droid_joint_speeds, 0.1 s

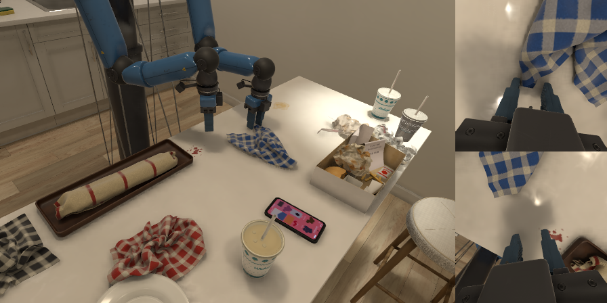R joints -23 11 104 1 -110 -22, 469 -44 1001, 7 5 -100, 71 -70 1, 32. L joints -7 13 90 0 -102 -2, 512 165 937, 0 0 -100, -14 -99 0, 35. Torso joints 809. Base. Camera 1043 -650 1560, -49 61 -63, 73 67 9

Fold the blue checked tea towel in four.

[0.00, 0.00, 0.00, 0.00, 0.00, 0.00, 0.66, 0.00, 0.04, -0.07, 0.00, 0.03, 0.00, 0.62, 0.000, 0.000, 0.000, 0.00]
